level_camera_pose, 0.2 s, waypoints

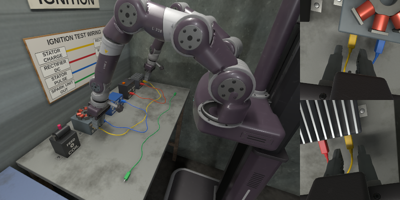R -16 465 1057, -24 97 11, 40 0 91, 27. L -233 464 540, -23 97 10, 38 0 93, 27. Base. Camera 535, 1 53 85, 100 -1 0
R496616514476597511540500591027 L442616385477597510538500593027 B500500500

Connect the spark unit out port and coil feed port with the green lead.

R501611511479597512548500588027 L446611381478597507529500596027
